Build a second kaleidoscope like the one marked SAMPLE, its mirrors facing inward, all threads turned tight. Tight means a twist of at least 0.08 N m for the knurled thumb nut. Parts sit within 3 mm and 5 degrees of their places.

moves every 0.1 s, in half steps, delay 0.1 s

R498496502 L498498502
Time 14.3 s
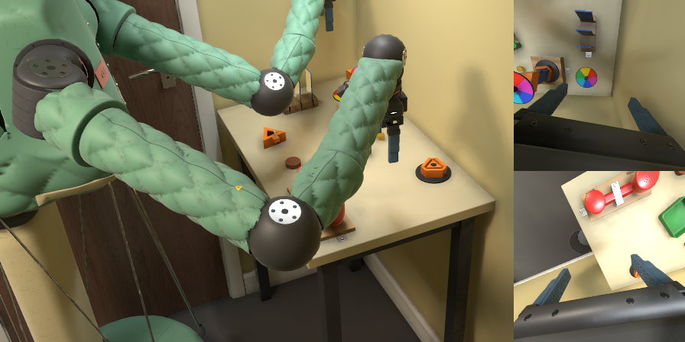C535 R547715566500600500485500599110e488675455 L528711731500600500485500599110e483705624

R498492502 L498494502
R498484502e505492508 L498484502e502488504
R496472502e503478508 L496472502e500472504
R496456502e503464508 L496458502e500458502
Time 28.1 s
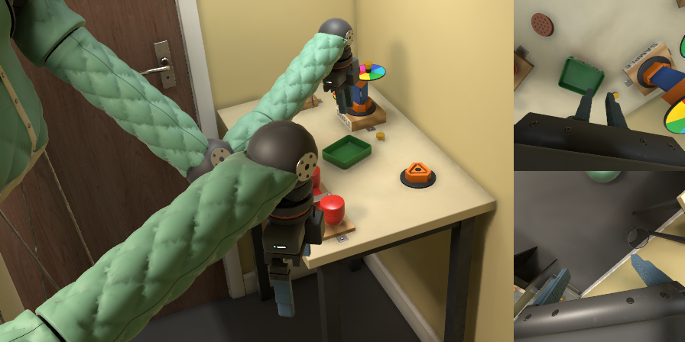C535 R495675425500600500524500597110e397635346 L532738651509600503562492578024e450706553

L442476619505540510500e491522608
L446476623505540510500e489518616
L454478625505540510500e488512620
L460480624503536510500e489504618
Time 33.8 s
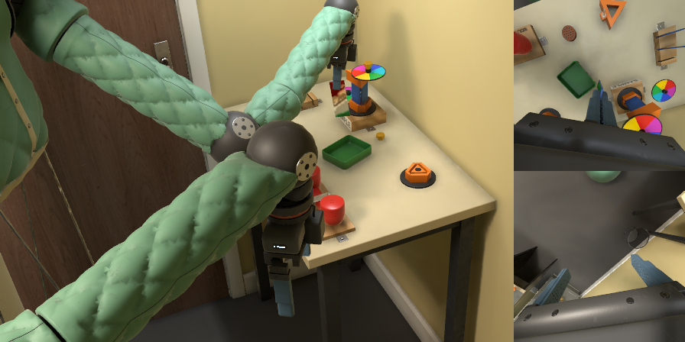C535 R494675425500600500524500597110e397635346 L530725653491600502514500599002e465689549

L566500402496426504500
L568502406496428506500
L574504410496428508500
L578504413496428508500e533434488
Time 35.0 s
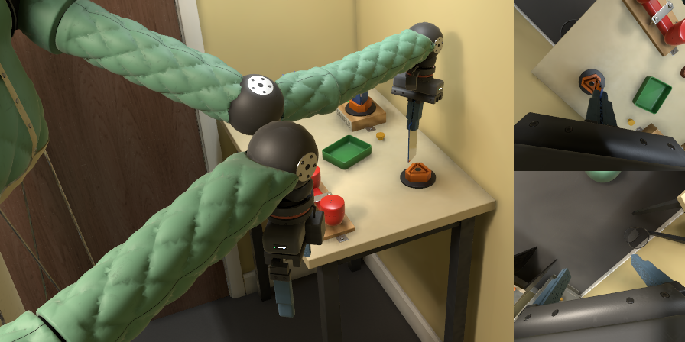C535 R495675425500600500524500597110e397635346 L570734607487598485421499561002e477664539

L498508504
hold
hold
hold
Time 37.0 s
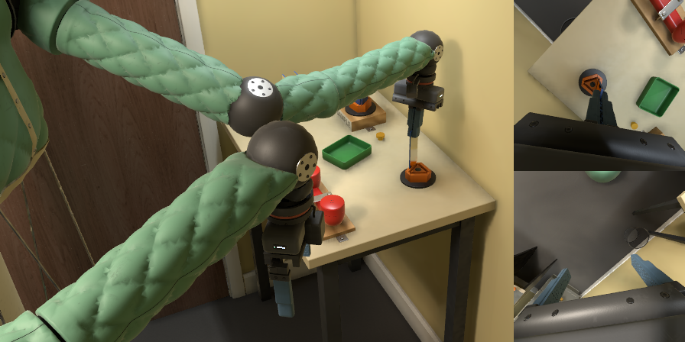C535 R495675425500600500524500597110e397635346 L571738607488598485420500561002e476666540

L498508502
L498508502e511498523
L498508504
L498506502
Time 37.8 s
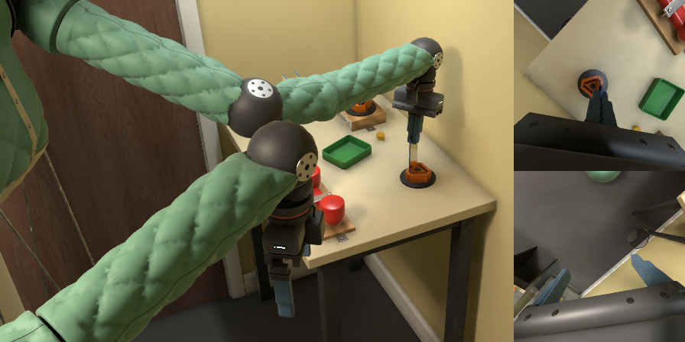C535 R495675425500600500524500597110e397635346 L571742607488598485420500561002e476666541

L498508502
L498508502
L498508502
L498506502
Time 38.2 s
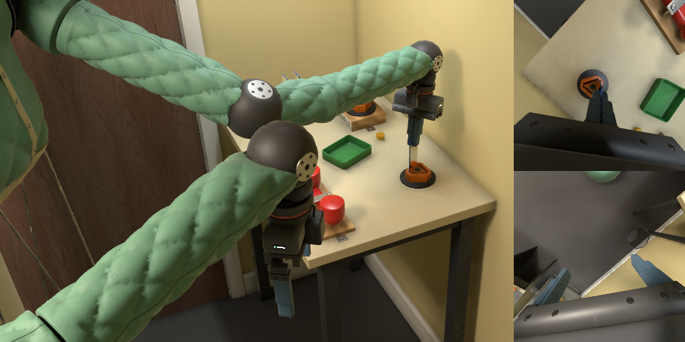C535 R495675425500600500524500597110e397635346 L571744607488598485420500561002e476667542

hold
hold
hold
L498498502498500500511
hold
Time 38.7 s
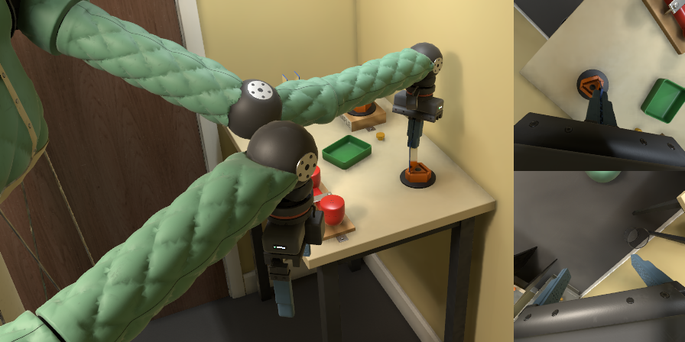C535 R495675425500600500524500597110e397635346 L571745607488598485420500561002e476668542

hold
hold
hold
hold
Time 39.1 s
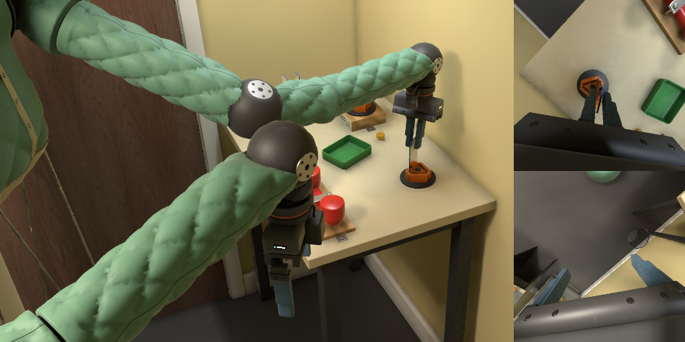C535 R495675425500600500524500597110e397635346 L571745607488598484420500561013e476668542

hold
hold
L498484504
L496470504
L496454506
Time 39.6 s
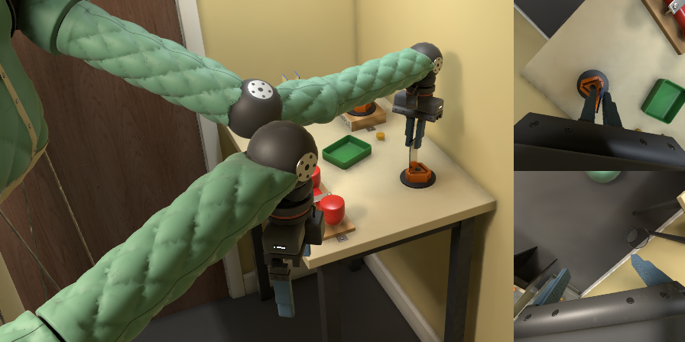C535 R495675425500600500524500597110e397635346 L571745607488598484420500561013e476667542

L491448511
L476446537502496500500
L458456561502492500511e511492517
L445468585504488502500
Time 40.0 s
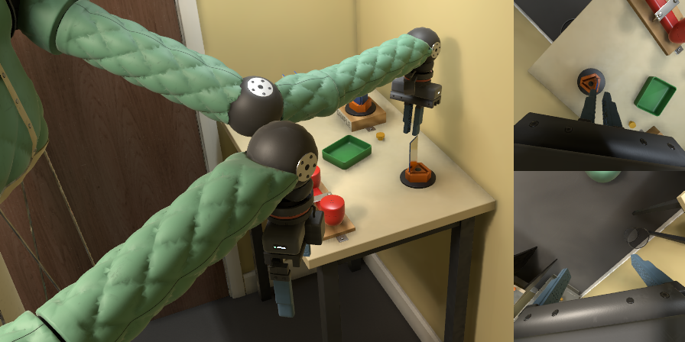C535 R495675425500600500524500597110e397635346 L569735610488598484420500560013e477665539

L440474594504482502500
L436480598506476500500
L438484594508472501500
L436486594508470501500
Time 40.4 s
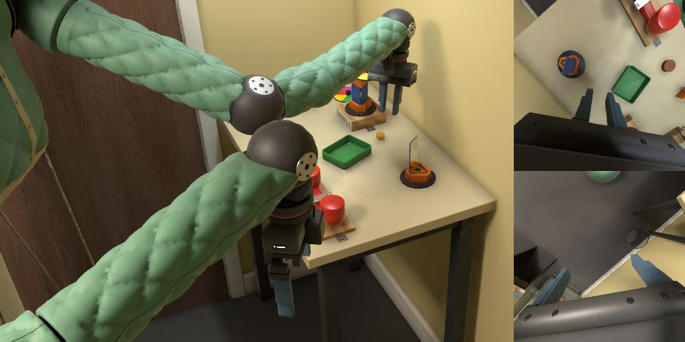C535 R495675426500600500524500597110e397635346 L557730627490598486413498550024e477666542

L436488596508470501500e508508539
L438490594508470501500
L436490596508468501500
L436492596508468501500
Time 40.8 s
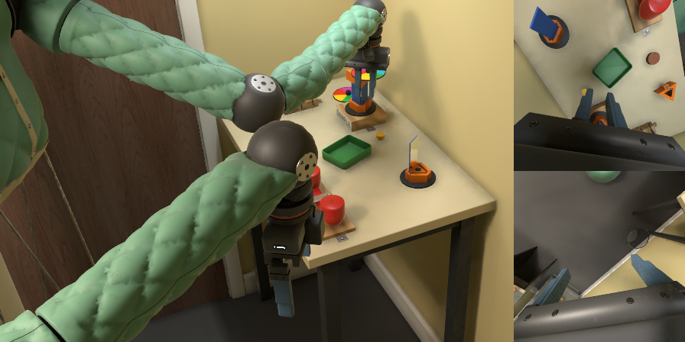C535 R495675425500600500524500597110e397635346 L544727646493599490405496530024e478668548

L436494598508468499500
L438496596508470499500
L436496598506468498500
L436496594506468498500e507502555
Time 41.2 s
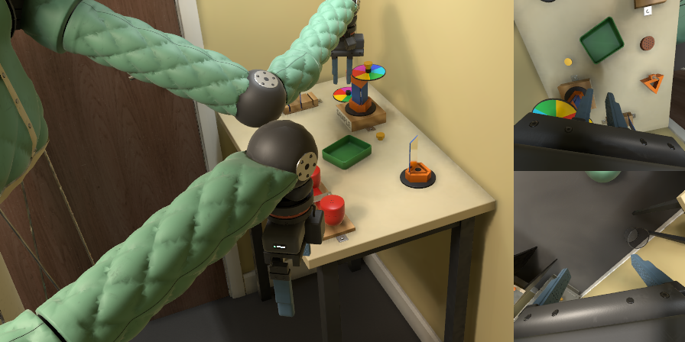C535 R495675426500600500524500597110e397635346 L531726666495600494400496507024e478670557

L436498592506468496500
L436498594506470496500
L436500594506470498500
L436504594506474498500
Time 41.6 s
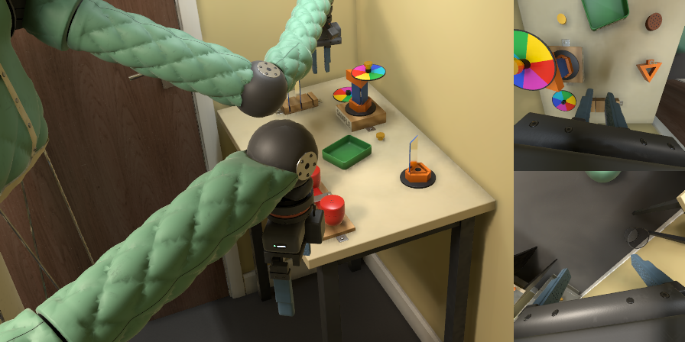C535 R495675426500600500524500597110e397635346 L519727685498600497401498485024e479671568

L438508590504480498500
L445514581502486498500
L454518567502492498500
L467528546
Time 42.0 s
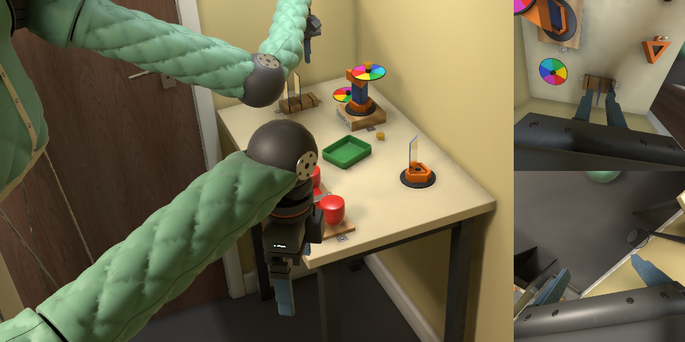C535 R495675426500600500524500597110e397635346 L507729704499600499405499470024e479673582

L480532525502498500500
L492526507
L494516500
L498506498
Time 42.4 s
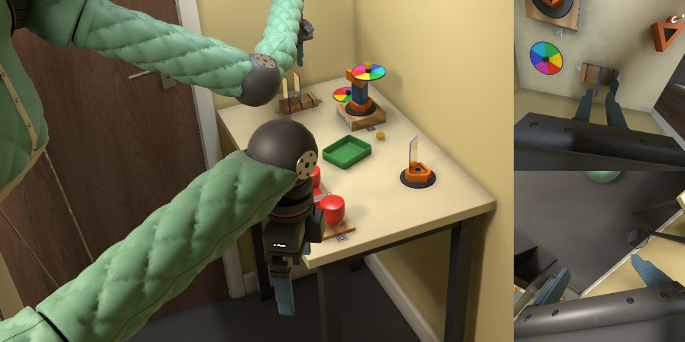C535 R495675426500600500524500597110e397635346 L502735710500600500405500468024e476677588

L498500498
hold
hold
hold
hold
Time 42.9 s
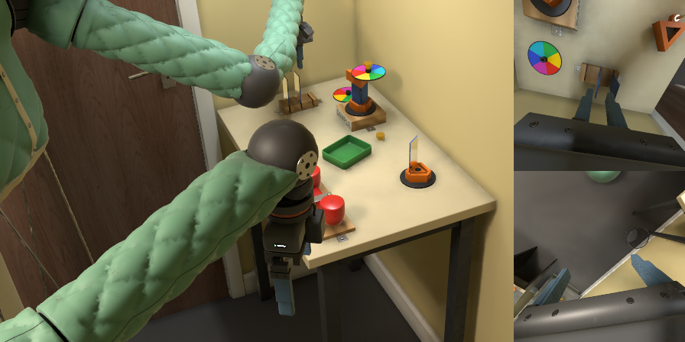C535 R495675426500600500524500597110e397635346 L502736710500600500405500468024e476677588

L498496496
L498494494
hold
hold
hold
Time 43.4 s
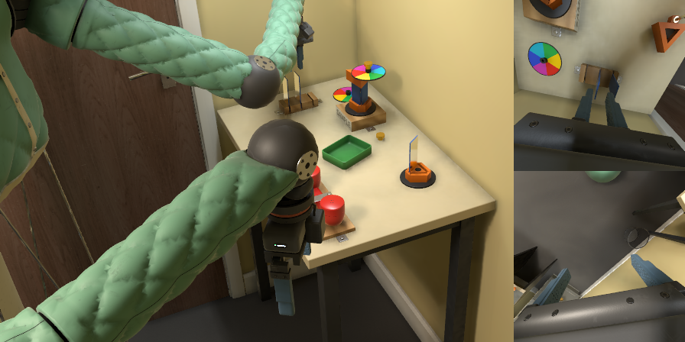C535 R495675426500600500524500597110e397635346 L502736710500600500405500468024e476677587

L500508500
L502520498498500498500
L500532498
L498534500e494510504
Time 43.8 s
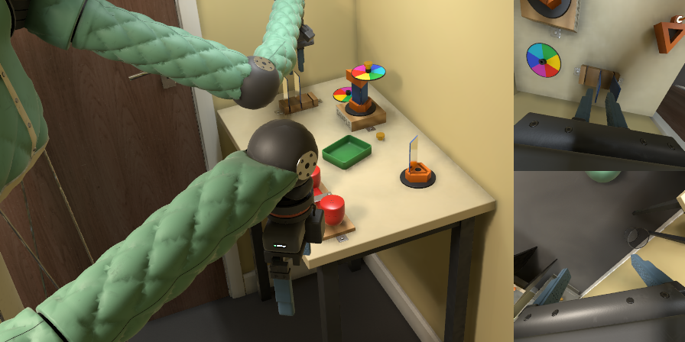C535 R495675426500600500524500597110e397635346 L503739709500600500405500468024e476678587

L498528500e496508502
L498516498e498504502
hold
hold
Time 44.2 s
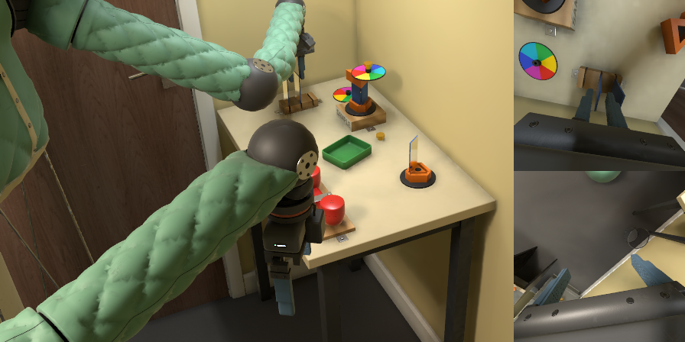C535 R495675426500600500524500597110e397635346 L503745710500600499405500468024e475679588

L498496500
L498496500500500500476
hold
hold
hold
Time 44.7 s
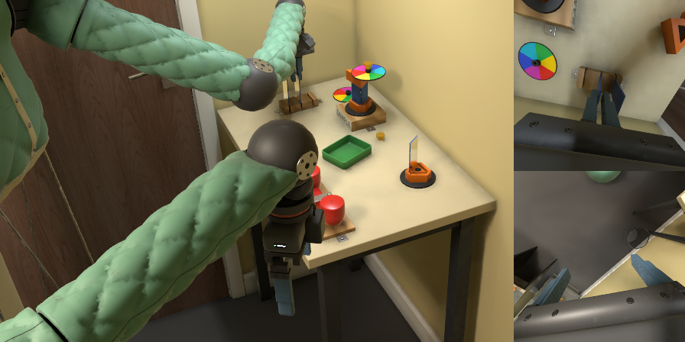C535 R495675426500600500524500597110e397635346 L503745710500600499405500468002e475679588

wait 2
L498482498
L498466498
L498444498
L496430494
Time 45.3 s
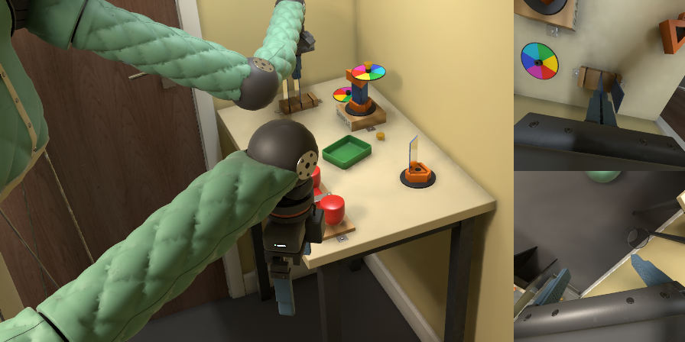C535 R495675426500600500524500597110e397635346 L503742710500600500405500468002e475678588

L502416476
L509416452
L519426425
L528444410
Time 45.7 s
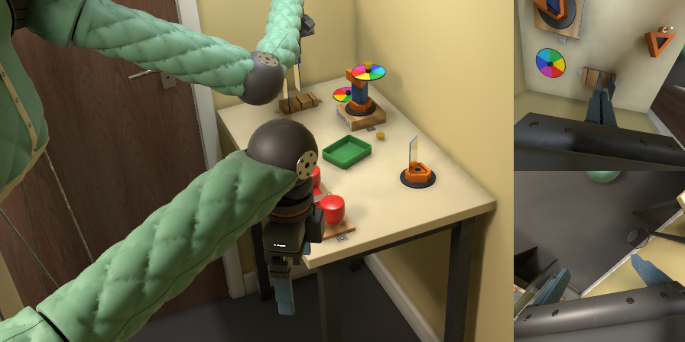C535 R495675426500600500524500597110e397635346 L504728705501600500405501468002e479673582

L538458402
L544466403500498502500
L550474403e503474416
L556478407500498500500
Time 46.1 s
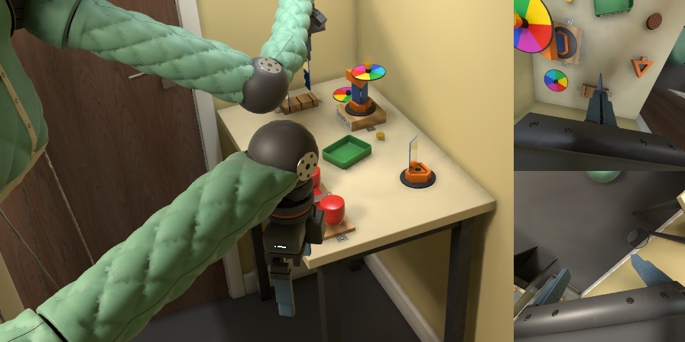C535 R495675426500600500524500597110e397635346 L512718686500600500406500467002e480668565

L562482408
L564484410500498500500
L566488414
L569488416500498500500
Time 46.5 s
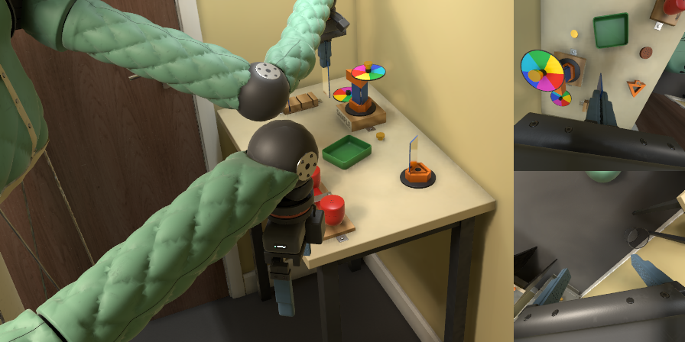C535 R495675426500600500524500597110e397635346 L525715667500600500406500466002e480663550

L575492417
L577492419500498498500
L577494421e500476470
L579496421498498500500
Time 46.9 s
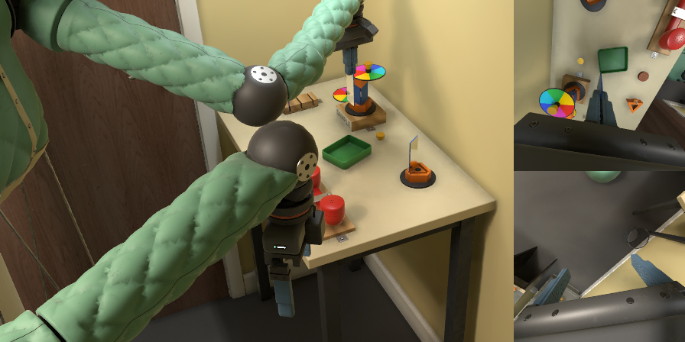C535 R495675425500600500524500597110e397635346 L540713650500600501406500465002e479659539

L579498427
L581502427500498500500
L583502429500498498500
L583502429500498498500
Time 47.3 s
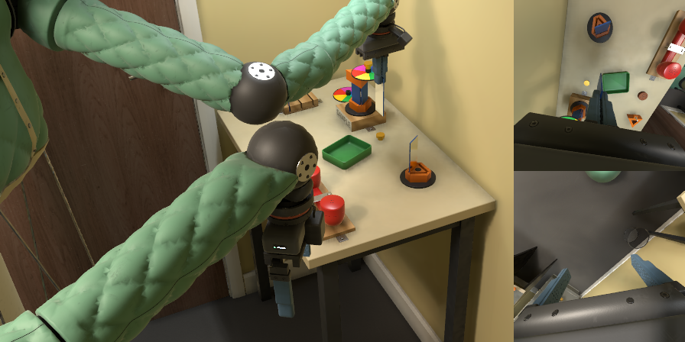C535 R495675425500600500524500597110e397635346 L557713633499600500407499463002e479655534

L583508429500498498500e509484511
L577516429
L563532430
L542548435
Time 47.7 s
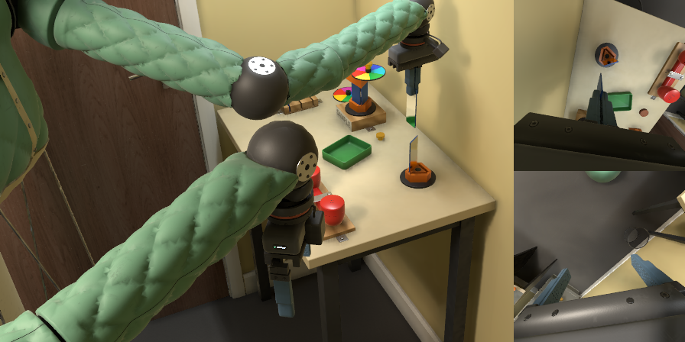C535 R495675425500600500524500597110e397635346 L574715618500600501407500462002e480652534

L513564453498498498500
L494574470
L487568489
L490554497500500500500
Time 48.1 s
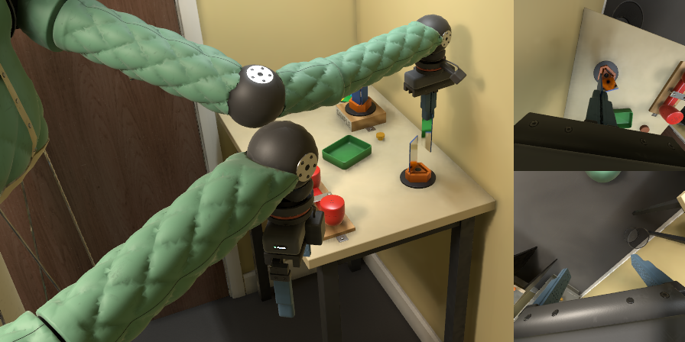C535 R495675425500600500524500597110e397635346 L579728607500600500408500461002e478656532

L494538502
L498522502e505508522
L498508504
hold
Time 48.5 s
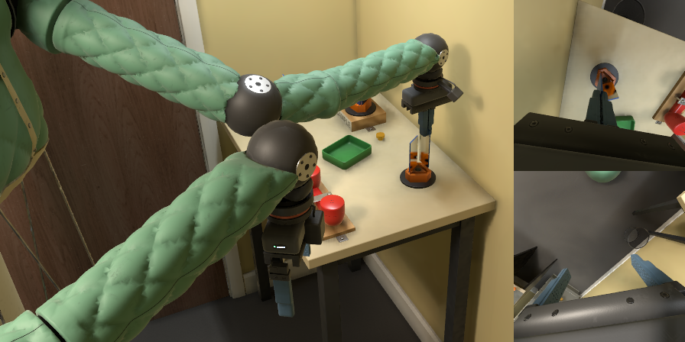C535 R495675425500600500524500597110e397635346 L578737607500600500408500461002e476660533

hold
L498498502
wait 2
L498498504
L498500506
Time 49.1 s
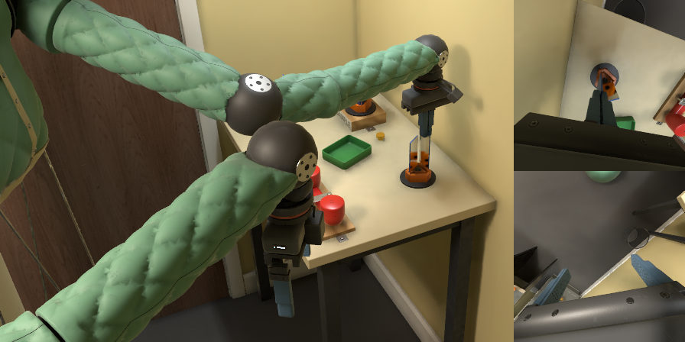C535 R495675425500600500524500597110e397635346 L578737607500600500408500461002e477660533

hold
hold
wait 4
L496498502
L494500500
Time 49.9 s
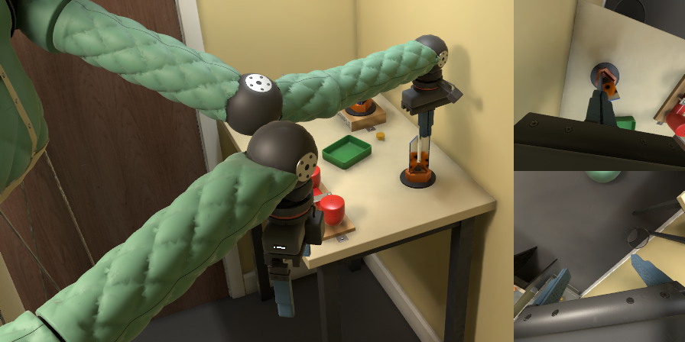C535 R495675425500600500524500597110e397635346 L578738607500600500408500461002e477660533

L492504499
L494506500
L496508502
L498508502
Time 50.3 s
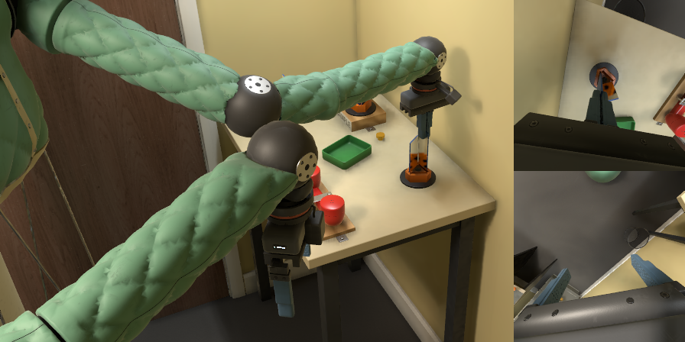C535 R495675425500600500524500597110e397635346 L577739607500600500408500461002e476661533

L498508502
L498498502
L498498500
hold
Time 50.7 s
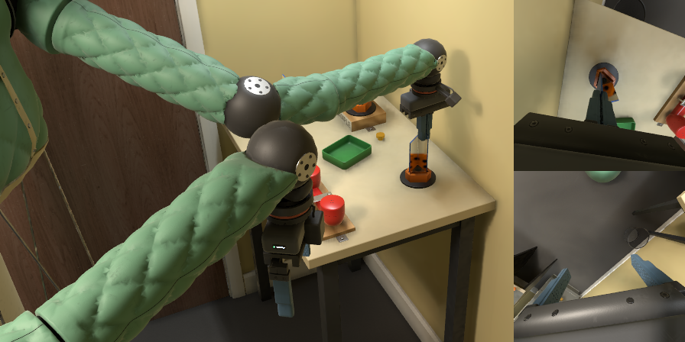C535 R494675425500600500524500597110e397635346 L577740607500600501408500461002e476661533

hold
hold
hold
L498492502
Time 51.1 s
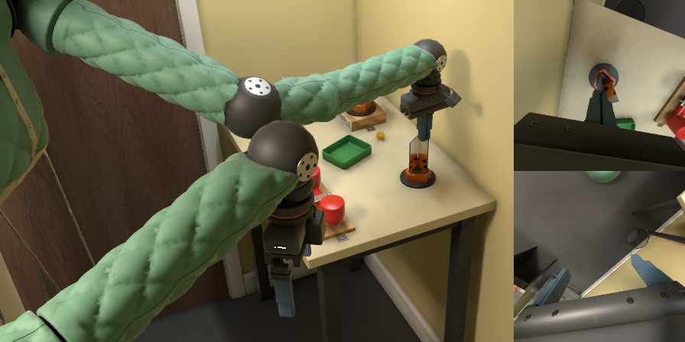C535 R495675425500600500524500597110e397635346 L577740606500600500408500461002e476661533

L498488502
L498486502
L498490502
hold
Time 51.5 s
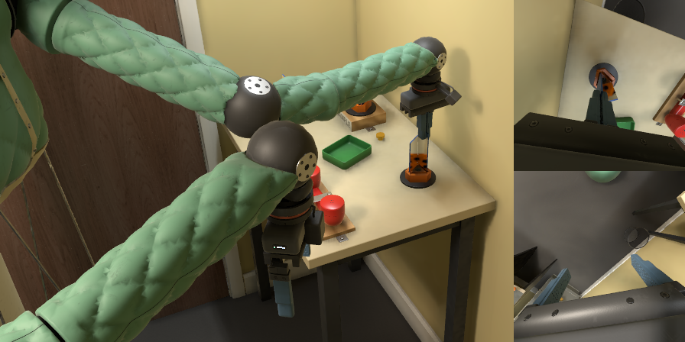C535 R495675425500600500524500597110e397635346 L577738606500600500408500461002e476661532

L498496502
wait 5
L498498504
hold
hold
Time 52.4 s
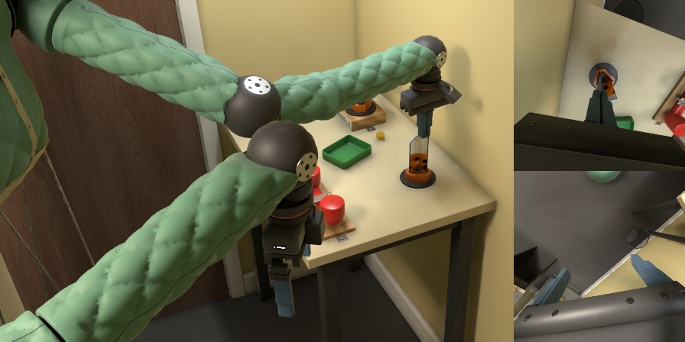C535 R495675425500600500524500597110e397635346 L577738606500600500408500461002e476661532

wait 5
L500502504
L500504504
L498506504
L498506502
L498508502
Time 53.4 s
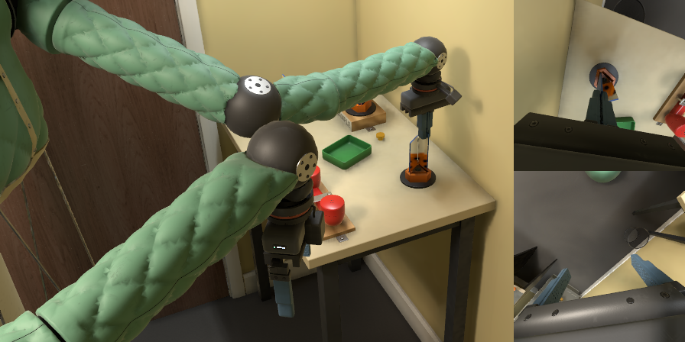C535 R495675425500600500524500597110e397635346 L577739607500600500408500461002e476661533

L498508502
L498506504
L498506504
L498508504
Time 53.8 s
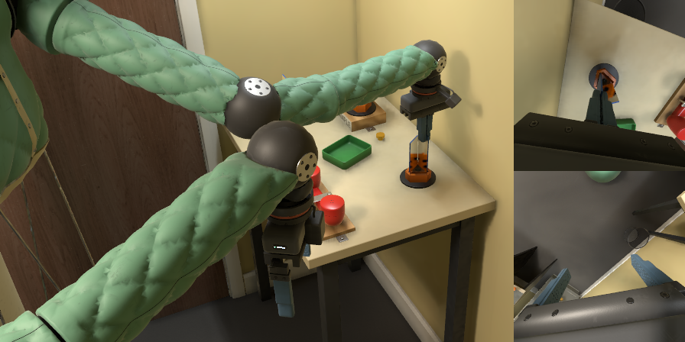C535 R495675425500600500524500597110e397635346 L577741607500600500408500461002e476662533

L498508502
L498508502
L498508502
L498508504
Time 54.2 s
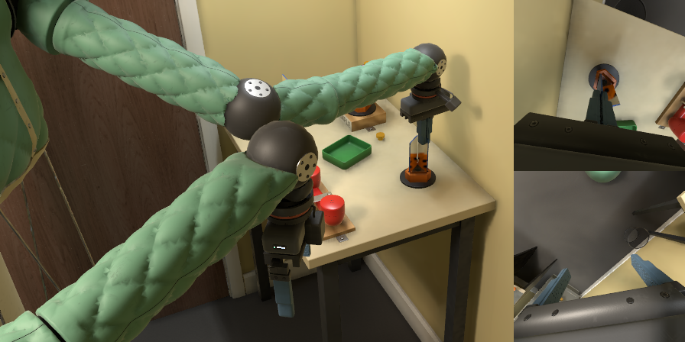C535 R495675425500600500524500597110e397635346 L577743607500600500408500461002e475663534

L498508502
L498508502
L498506502
L498502504
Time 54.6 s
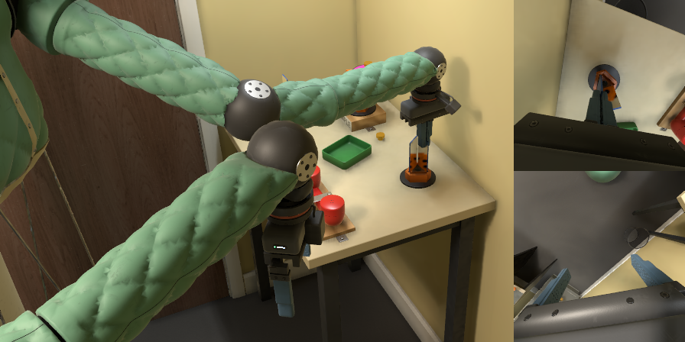C535 R495675425500600500524500597110e397635346 L577745606500600500408500461002e475664535

L498498502
hold
hold
hold
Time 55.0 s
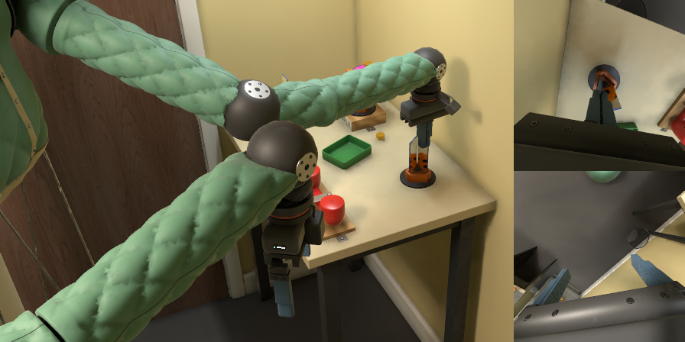C535 R495675425500600500524500597110e397635346 L577745606500600500408500461002e475664535

hold
hold
L498498504500500500511
hold
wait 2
